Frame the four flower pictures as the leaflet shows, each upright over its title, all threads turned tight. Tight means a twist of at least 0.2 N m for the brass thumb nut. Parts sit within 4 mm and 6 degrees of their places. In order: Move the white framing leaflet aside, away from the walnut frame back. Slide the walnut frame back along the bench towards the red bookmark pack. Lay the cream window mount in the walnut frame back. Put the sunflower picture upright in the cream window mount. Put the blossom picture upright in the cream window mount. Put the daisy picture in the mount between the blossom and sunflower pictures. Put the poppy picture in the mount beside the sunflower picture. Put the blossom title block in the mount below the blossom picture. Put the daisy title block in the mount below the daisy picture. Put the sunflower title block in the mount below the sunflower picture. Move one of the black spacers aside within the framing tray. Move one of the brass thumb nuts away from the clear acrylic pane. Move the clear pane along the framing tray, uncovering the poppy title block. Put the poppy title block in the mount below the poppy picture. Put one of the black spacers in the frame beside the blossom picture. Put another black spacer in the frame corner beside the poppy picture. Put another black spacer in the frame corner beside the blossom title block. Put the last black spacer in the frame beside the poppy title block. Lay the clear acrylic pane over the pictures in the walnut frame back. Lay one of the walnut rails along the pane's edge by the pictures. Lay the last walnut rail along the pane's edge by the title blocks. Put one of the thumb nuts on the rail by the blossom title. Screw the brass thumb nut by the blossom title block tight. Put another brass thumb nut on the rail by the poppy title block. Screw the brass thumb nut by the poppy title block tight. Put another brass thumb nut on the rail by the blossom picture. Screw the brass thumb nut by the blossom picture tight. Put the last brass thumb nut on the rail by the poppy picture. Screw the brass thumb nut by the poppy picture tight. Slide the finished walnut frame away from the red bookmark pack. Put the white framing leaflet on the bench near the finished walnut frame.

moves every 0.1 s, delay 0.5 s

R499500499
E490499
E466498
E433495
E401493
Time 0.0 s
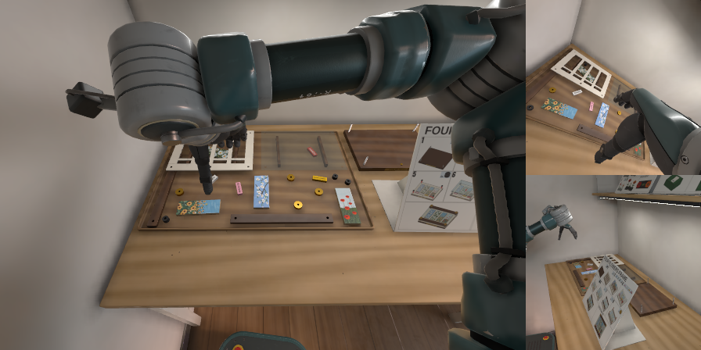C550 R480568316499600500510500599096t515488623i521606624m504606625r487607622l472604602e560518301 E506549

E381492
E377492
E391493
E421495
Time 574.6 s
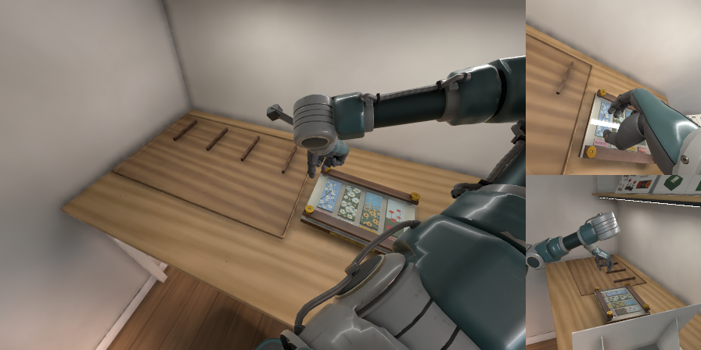C547 R538595346500600500567500575031t515524624i524570625m507570625r490540566l479539559e595520300 E462546

R507500498500502501500e510513494
R507500498500502501500e510515494
R507501498500502501500e510517494
R506501498500502500500e510519496
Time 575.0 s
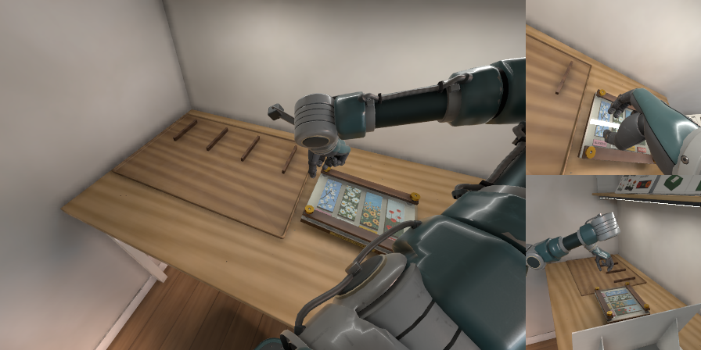C547 R539594346500600500567500574031t515524624i524570625m507570625r490540566l479539559e596521300 E462546

R504502497500502500500e509522498
R501502498e507521500
R499502498500501501500e504521501
R497502498499500501500e503521502
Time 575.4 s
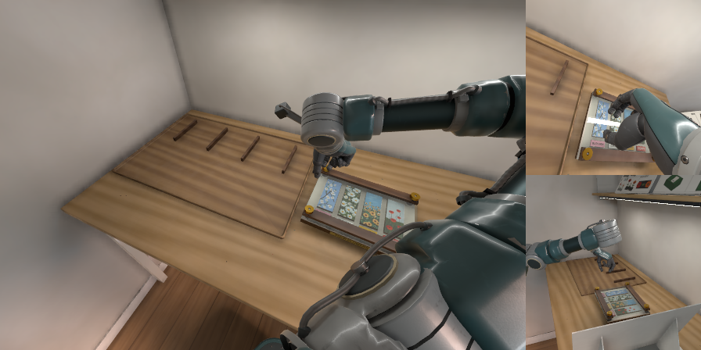C547 R542595346498600500569501572031t515524624i524570625m507570625r490540566l479539559e600527298 E462546

R496501498499499500500e501520504
R494500499500498499500e499519506
R492499500500498499500e499517507
R492499500500497499500e497515507
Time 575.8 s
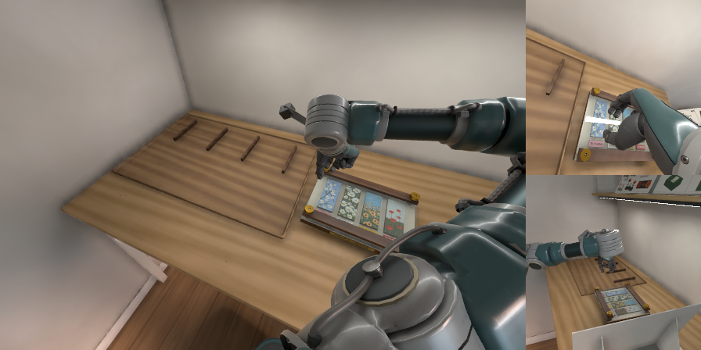C547 R544596346497600500571502570031t515524624i524570625m507570625r490540566l479539559e603536297 E462546

R492498500e497509506
R493497500501498499500e496506506
R493497500501498498500e497506506
R494497500501498498500e497505505
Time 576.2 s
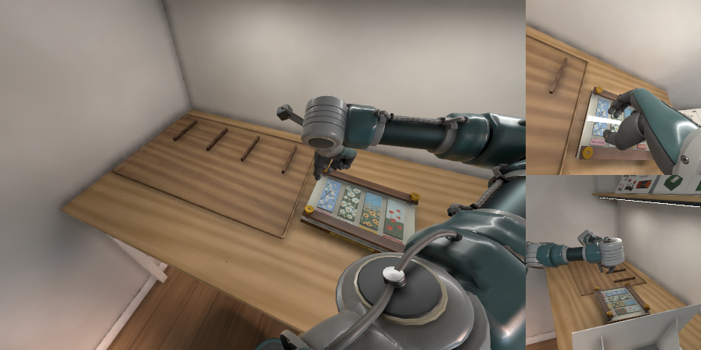C547 R542596345497600499570503571031t515524624i524570625m507570625r490540566l479539559e603545299 E462546

R496497499e499503503
R498497499500499500500e500501501
hold
hold
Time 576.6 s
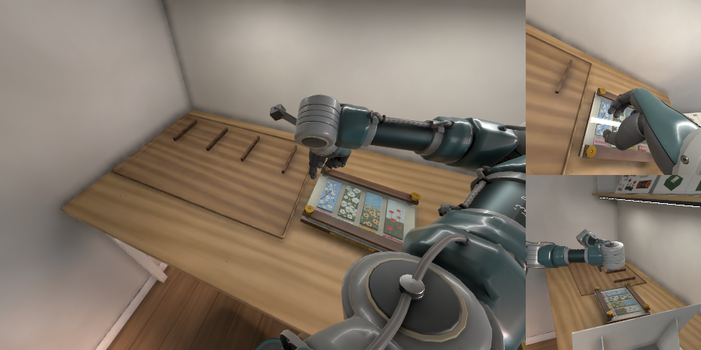C547 R539596346498600499568502573031t515524624i524570625m507570625r490540566l479539559e601550303 E462546

hold
hold
hold
Rt500495501i500506502m500502501r500500502
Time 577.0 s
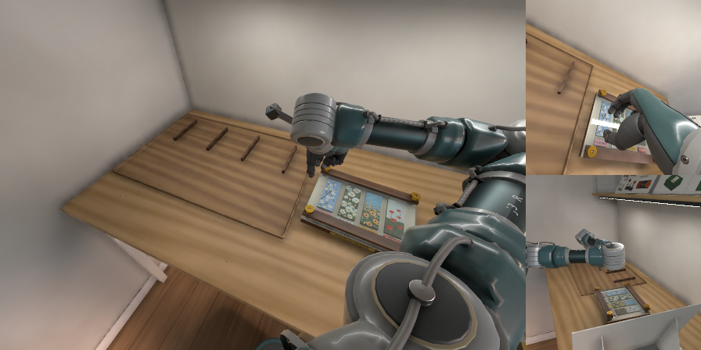C547 R538594346500600500566500575031t515524624i524570625m507570625r490540566l479539559e600552305 E462546

Rt500484502i499518503m499512502r500497513l501497507
Rt500473501i498525501m498525502r497514542l500502529
Rt501472498i497523498m498530499r496544553l496527546
Rt501480497i498518497m498523498r495568536l492557536
Rr499546512l493557513
Rr502519499l497534497
Rr502509498l500513495
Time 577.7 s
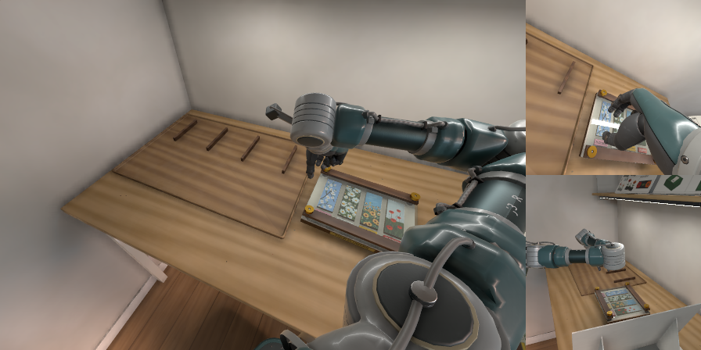C547 R538595346500600499566501575037t514521625i524574626m507572626r490539568l479539560e600552305 E462546

R500500498500498500500l500507496
R503501496500489500500r500505499l500505497
R506503493499480501500
R509504491498472502500
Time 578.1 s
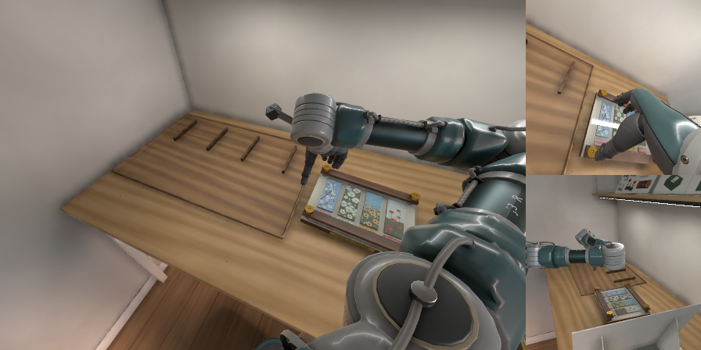C547 R538595346500600499566501575096t515490624i521604625m504604626r486593624l473579610e600552305 E462546

R511504490497467502500e528487444
R512504489496464502500e524490441
R511505489496462502500e518490443
R511506490497461501500e513493449
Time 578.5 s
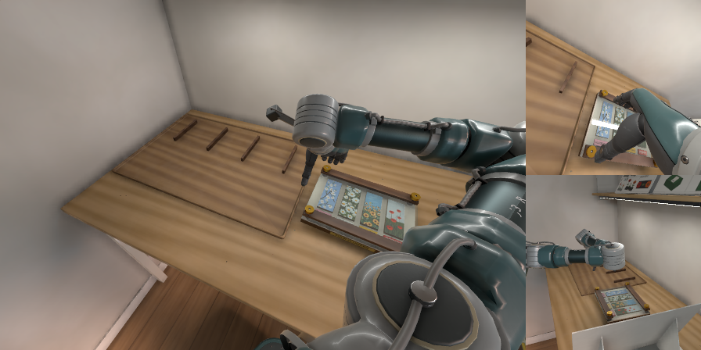C547 R538595346500600499564501577096t515488623i521605625m504606626r488607622l472601604e602551302 E462546

R511506490497461500500e508495459
R512505490497461500500e504498469
R512505490497461499500e503499477
R511505490497461499500e502505487
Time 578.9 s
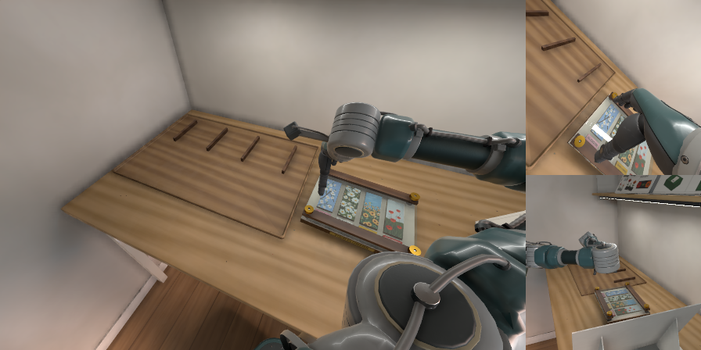C547 R543597342500600494519506598096t515488623i521605625m504606626r488607622l473602604e612546282 E462546

R510506490497461498500
R511506490497461497500
R511506489498461496500
R511506489499461496500e500509507
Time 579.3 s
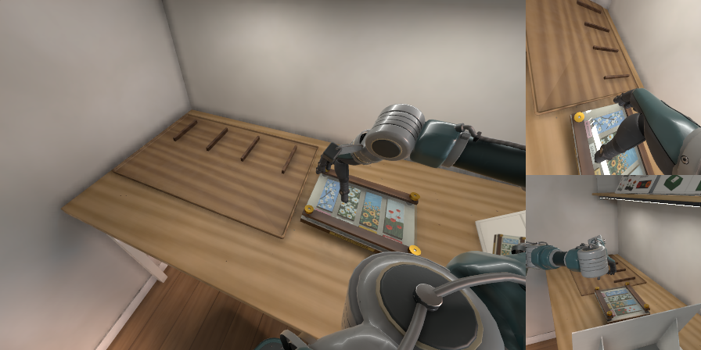C547 R548600338505599489463512592096t515488623i521605625m504606626r488607622l473602604e616543265 E462546

R511506489499461496500e500510509
R511506489499461496500
R511506489500461496500
R511507488500461496500
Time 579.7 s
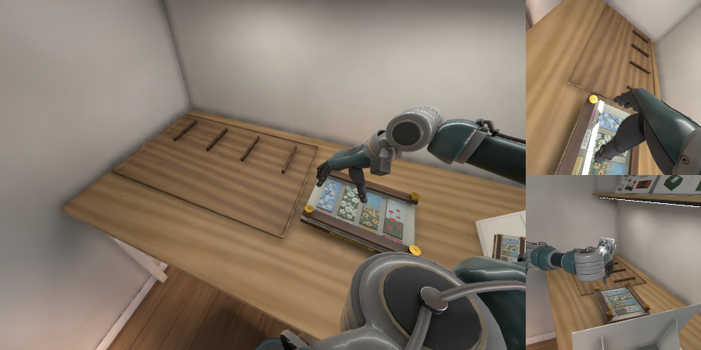C547 R553602334514598490419517556096t515488623i521604625m504606626r488607622l473602604e616545262 E462546

R512507487501461496500
R512507488502461496500e499502504
R512507488502462496500e500502501
R511507489502465497500e501501498
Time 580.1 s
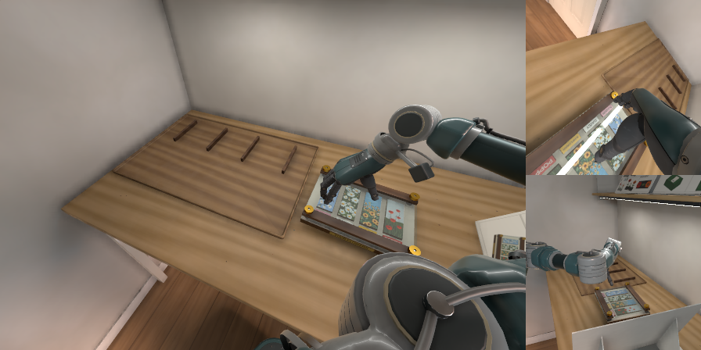C547 R559605329523597500403523503096t515488623i521604625m504606626r488607622l473602604e616548265 E462546

R511507490502469498500e500499497
R509508492502475498500e501499495
R506508494502481498500
R502505497501490499500
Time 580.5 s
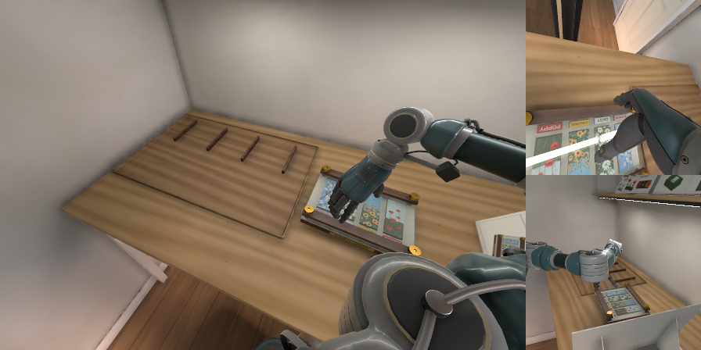C547 R564608325524596516418529450096t515488623i521604625m504606626r488607622l473602604e616548267 E462546

hold
R499499500500500500500
R499499500
R499502500
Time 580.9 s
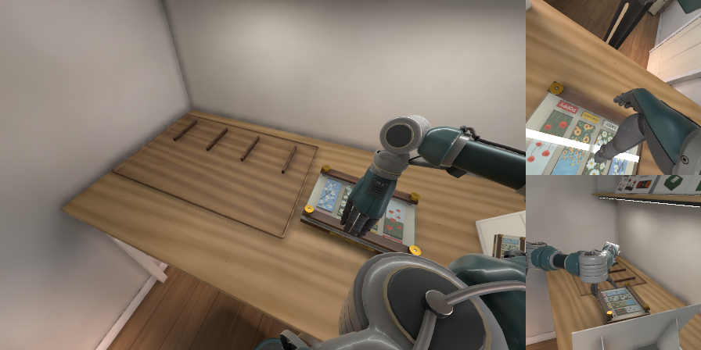C547 R569611321517594529450534420096t515488623i521604625m504606626r488607622l473602604e616548265 E462546

R501511500
R502520501
R502524502
R501524502499501500500
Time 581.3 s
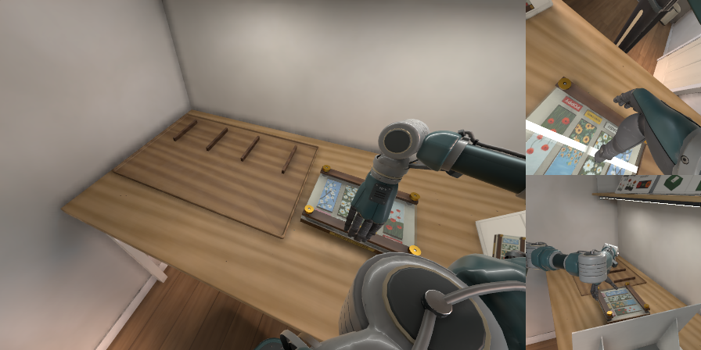C547 R570613321515594531458535416096t515488623i521604625m504606626r488607622l473602604e616548265 E462546

R501522502
R501518503500500500500e499505507
R503510507
R506503512
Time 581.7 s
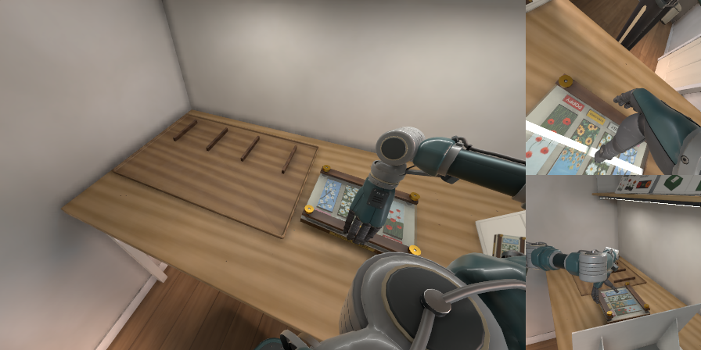C547 R570619321515594531458535416096t515488623i521604625m504606626r488607622l473602604e616548266 E462546

R509500521
R512500532
R513501538i500494502m500497500l499501499
R513501539i500493503r500499500
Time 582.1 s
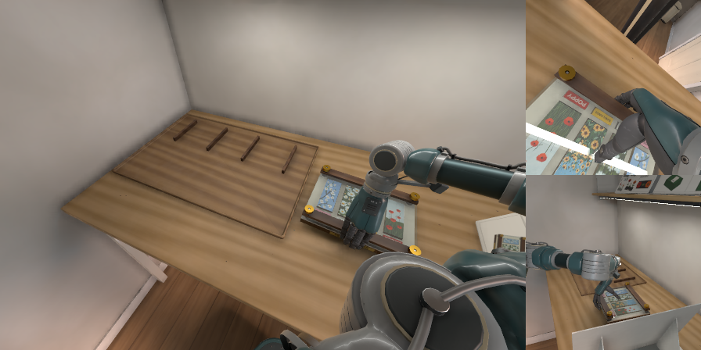C547 R571627323516594530457534416096t515488623i521605625m504606626r488607622l473602604e616548269 E462546

R513501539i500491504m500496501l498501499
R513500538i500490504m500496501
R512500538
R513500538i499489504l498502499
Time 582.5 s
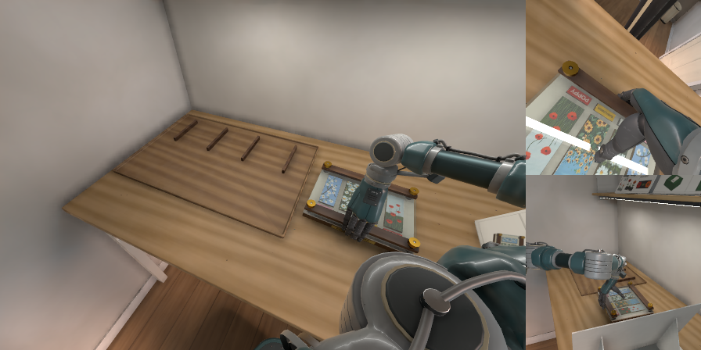C546 R575627332515594530458533416096t515488623i521611622m504609625r488608621l473604602e615549275 E462546

R512500537i499489504m500496501
R512500537i499488504m500495500l498502499
R513500536i499487504l500501500
R512499530l501499500
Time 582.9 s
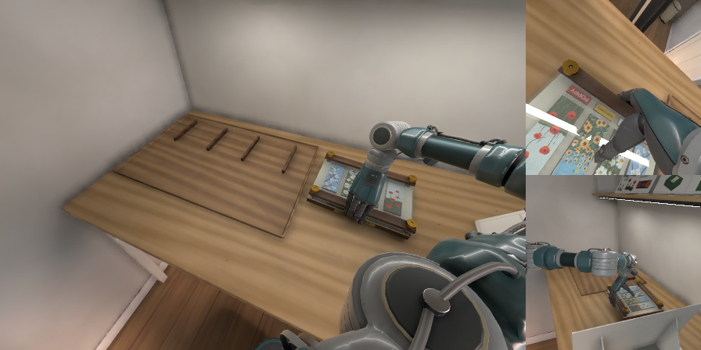C546 R581627345515595529457533416096t515488623i522610623m504608625r488607621l473604603e612551284 E462546

R503497509502500499500i499487504m500495501
R494491492l501499501
R493478487l500500501e508501487
R495467491i499496501m500502500
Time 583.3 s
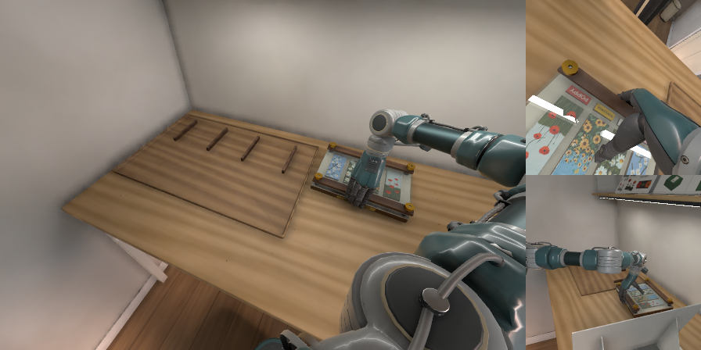C547 R585628357515595529457532416096t515488623i522609623m504608625r488607621l471606602e608552293 E462546

R497462495i500506498m500503500
R498464498i501509498m500503500
R499477499i501508498
Ri500504499
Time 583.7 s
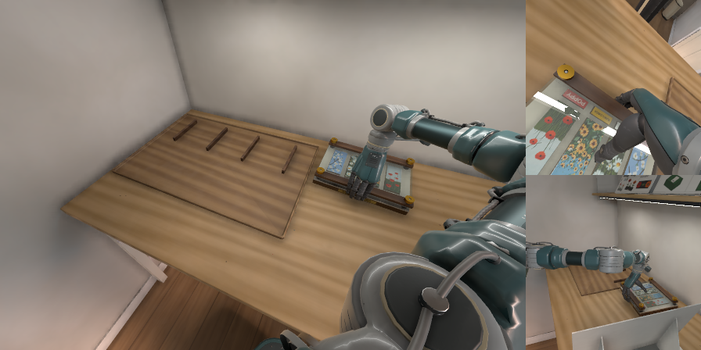C547 R586625360516594530458534416096t515488623i521598627m504603626r488607621l472605602e606552294 E462546

hold
hold
hold
hold
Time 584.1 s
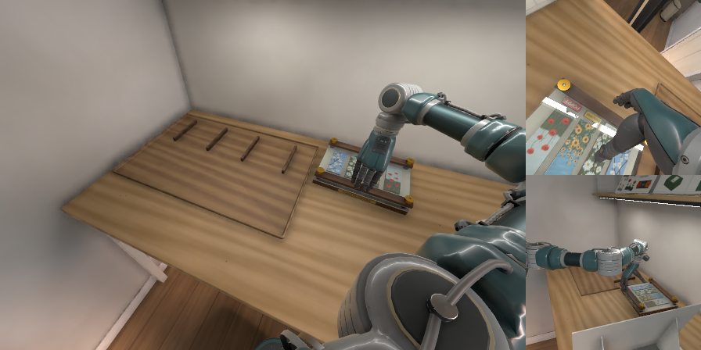C547 R585610359515594531457534416096t515488623i521604625m504606626r488607621l472603603e609552291 E462546

hold
R498499500 B500500499
B500500498
R497500501 B501500497
R496500501500499500500 B501501496
R495500501 B500501495
R494499502500499500500 B500500495
R493499502500499500500 B500500494
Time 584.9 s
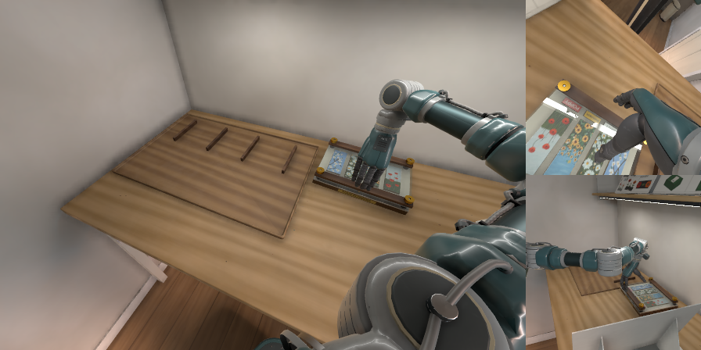C547 R585610359516594530457534416096t515488623i521605625m504606626r488607621l472603603e608552291 E462546

R493499503500498500500 B500500493
R492499503 B500501491
R491499503500498500500 B501501491
R490500503500498500500 B501501490
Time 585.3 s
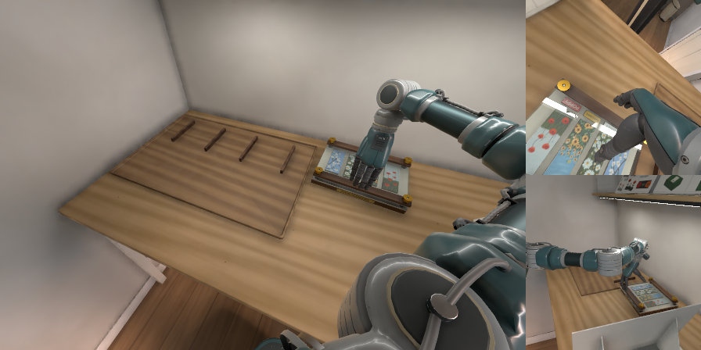C547 R584610360515594530458534416096t515488623i521605625m504606626r488607621l472603603e608552292 E462546

R489500504500498500500 B500500490
R490499505501498500500 B500500488
R489499505501497500500 B500501487
R487499505500497500500 B501501487
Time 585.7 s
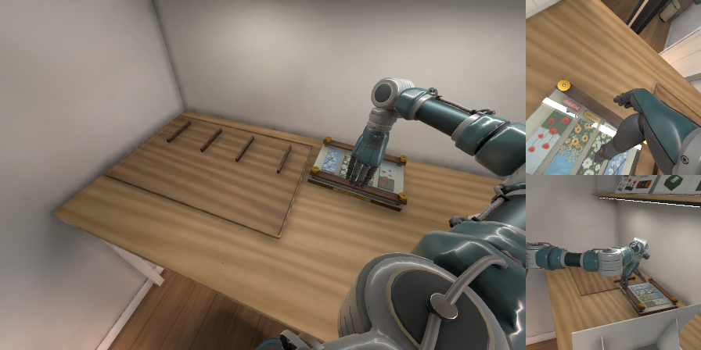C547 R581610362515594531460534415096t515488623i521605625m504606626r488607621l472603603e607553294 E462546

R486499505500497500500 B501501487
R485499505500497500500 B501501485
R485500505500497500500 B500501484
R484499505500497500500 B500501484
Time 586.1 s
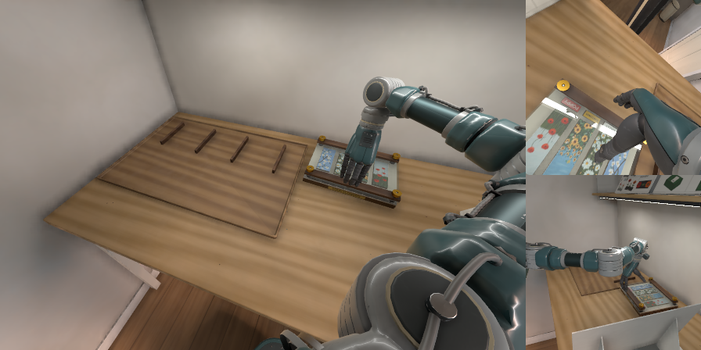C547 R576610364514594531463534414096t515488623i521605625m504606626r488607621l472603603e605553298 E462546

R484499506500497500500 B501501483
R483499506500496500500 B501502482
R482499506501496500500 B501502482
R481499505501496500500 B501501482
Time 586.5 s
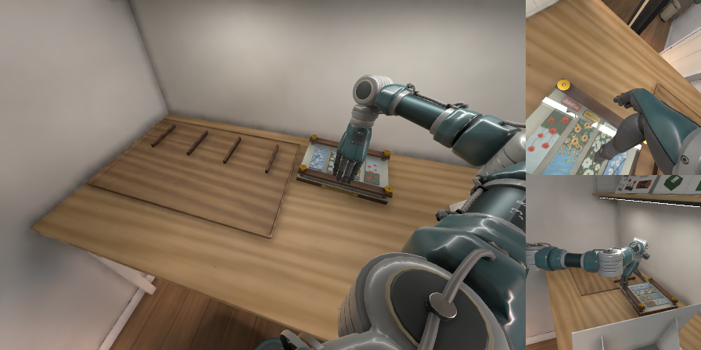C547 R571610367512594532467534412096t515488623i521605625m504606626r488607621l472603603e602553302 E462546

R480499505500496500500 B501501481
R480500505500496500500 B500501480
R479499505500496500500 B500501479
R479499505500496500500 B501501478
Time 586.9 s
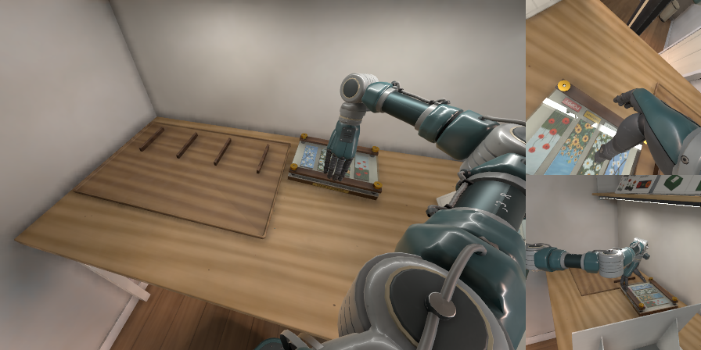C547 R564610370511594532471534410096t515488623i521605625m504606626r488607621l472603603e598554307 E462546

R478499505500496500500 B501502478
R477499505501496500500 B501502478
R477499504501495500500 B501502478
R477499504500495500500e486499513 B501502477
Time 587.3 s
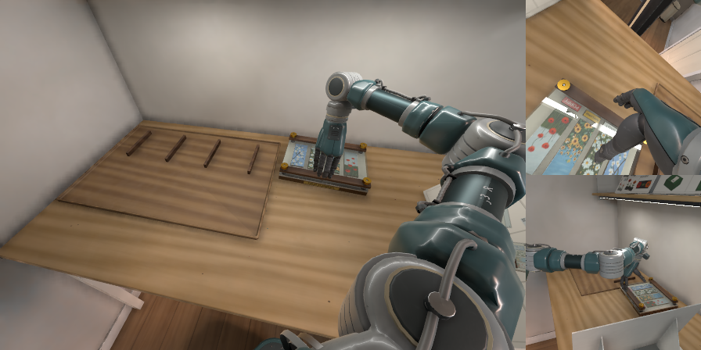C547 R556610373509594533476534409096t515488623i521605625m504606626r488607621l472603603e594554312 E462546

R476499504500496500500e484498513 B501501477
R475499504500496500500 B501501476
R475500503500495500500 B501502476
R475500502500495500500 B501502475
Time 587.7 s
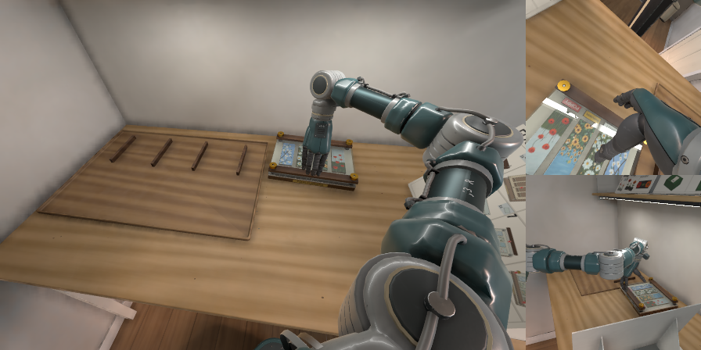C547 R546610375507594533482534408096t515488623i521605625m504606626r488607621l472603603e589555317 E462546

R474499501501495500500 B501502475
R474499502501495500500 B501502475
R474499502500495501500 B501502475
R473499501500495501500 B501501475
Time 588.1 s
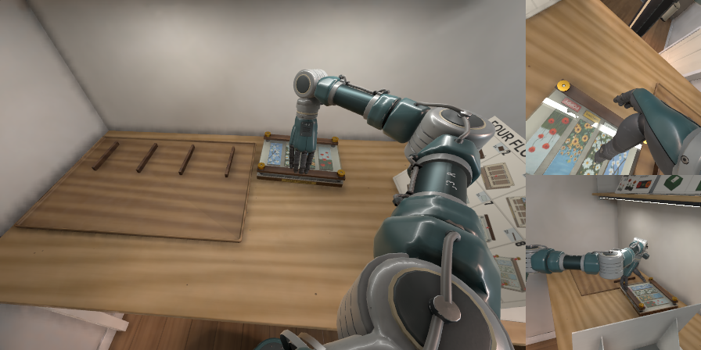C547 R536610378505594534488534407096t515488623i521605625m504606626r488607621l472603603e582555323 E462546

R474499500500495500500 B501501475
R474499500500495500500 B501502475
R473499499500495500500 B501502474
R472499498501495500500e479497509 B501502474
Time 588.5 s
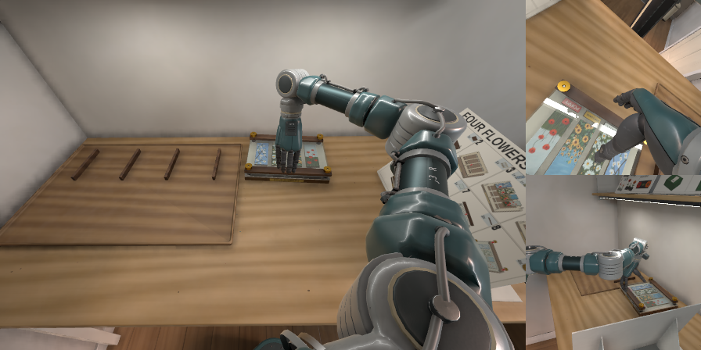C547 R526610379503594534494534406096t515488623i521605625m504606626r488607621l472603603e575556327 E462546

R473499498501494500500 B501502474
R474498498500494500500 B501502474
R473499498500495500500 B501501474
R473500497500495500500 B501501475
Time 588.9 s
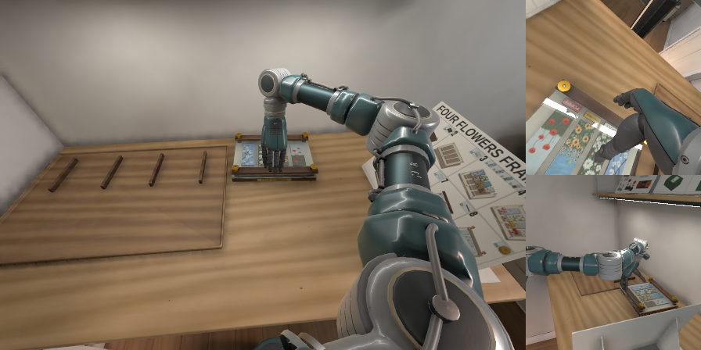C547 R513610380499594534502534406096t515488623i521605625m504606626r488607621l472603603e566556331 E462546

R474500496500495500500 B501502475
R474499495501495500500 B501502475
R473498495501495500500 B501502475
R474499495500495500500 B501502475
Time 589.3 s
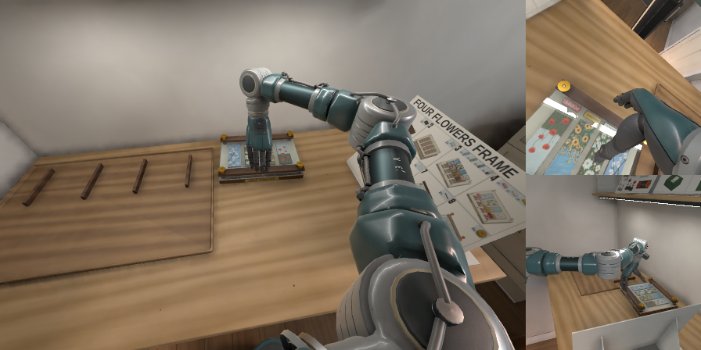C547 R502610380497594534510534406096t515488623i521605625m504606626r488607621l472603603e557555335 E462546

R475499495500495500500 B501502475
R475499494500495501500 B501501475
R475499494500495501500 B501501476
R476500494501496500500e479497501 B501502476
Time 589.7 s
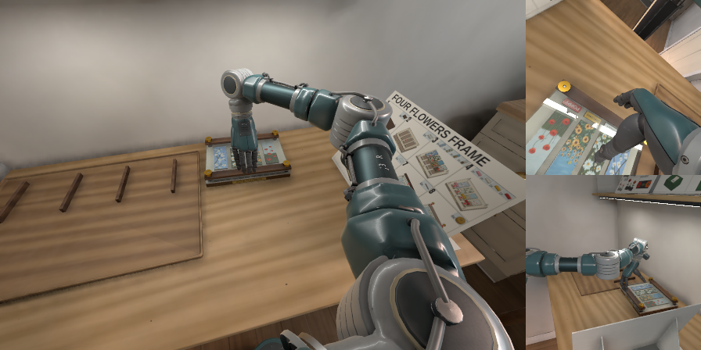C547 R490610379494594534517534407096t515488623i521605625m504606626r488607621l472603603e548556337 E462546

R476499493501496500500 B501502477
R476498492500495500500 B501502477
R478499492500495500500 B501501478
R479500492500496500500 B501501478
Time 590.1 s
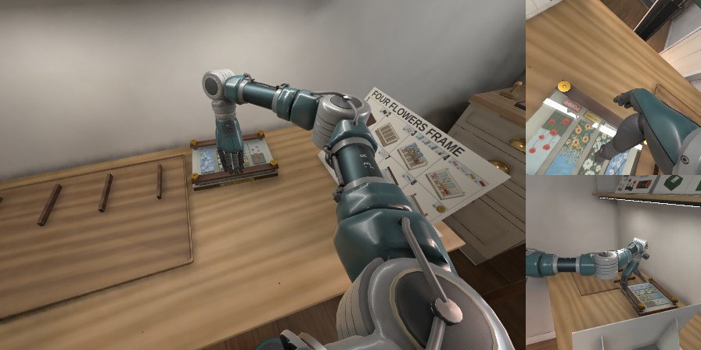C547 R481610378492594533523534409096t515488623i521605625m504606626r488607621l472603603e540556338 E462546

R479500492500496500500 B501501478
R479499492500496500500 B501502479
R479499491501496500500 B501502479
R480499491501496500500 B500501480
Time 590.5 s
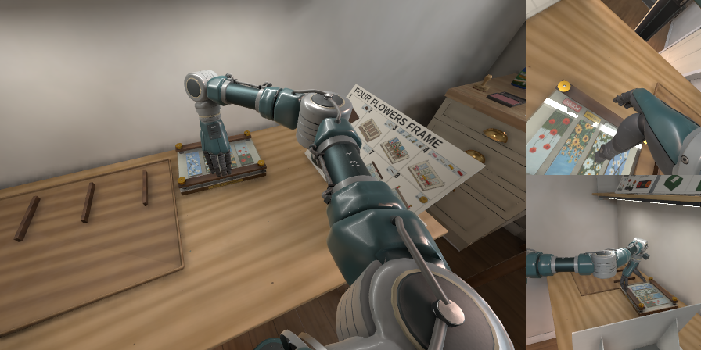C547 R469610375489594532530534411096t515488623i521605625m504606626r488607621l472603603e531555338 E462546

R481499492500496500500 B500501481
R482499492500496500500 B501501481
R482500491500496500500 B501502482
R483500491500496500500e484497496 B501501483
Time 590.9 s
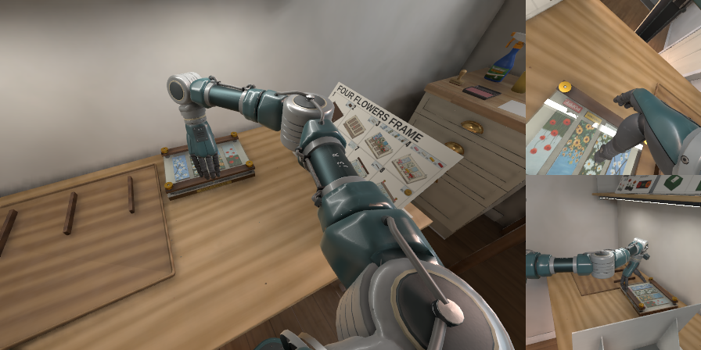C547 R460610372487594531535534413096t515488623i521605625m504606626r488607621l472603603e522556338 E462546

R484499491500497500500 B501501483
R485498491501497501500 B501501483
R486499492501497501500 B500501484
R486499492500497500500 B500501486
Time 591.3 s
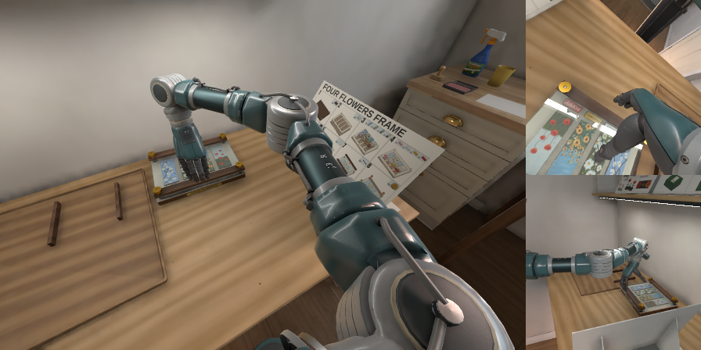C547 R451610369486594531540534415096t515488623i521605625m504606626r488607621l472603603e515556337 E462546

R487499492500497500500 B500501487
R488499492500497500500 B501501487
R489499493500498500500 B501501487
R490500493500498500500 B501501488
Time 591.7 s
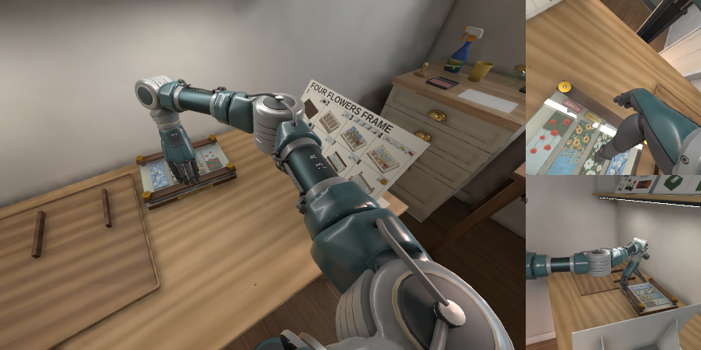C547 R444610366484594530544534417096t515488623i521605625m504606626r488607621l472603603e509555335 E462546

R491500493500498500500 B500501490
R491499493500498500500 B500501491
R492499494501498500500 B500500491
R493499495 B500500492
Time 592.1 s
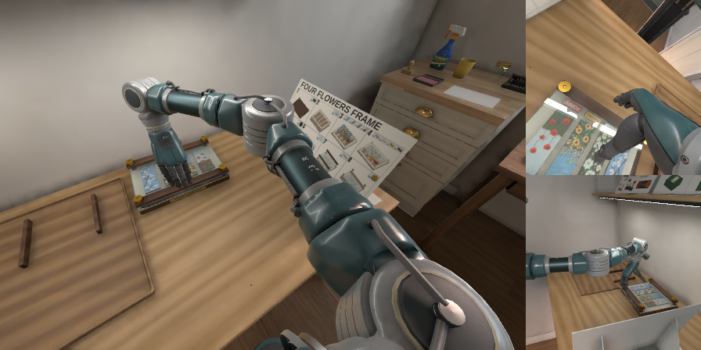C547 R439610364482594529548534419096t515488623i521605625m504606626r488607621l472603603e504555333 E462546

R494499495500499500500 B500500493
R495499495500499500500 B501501494
R495500495 B501501494
R496500496500499500500 B500501495
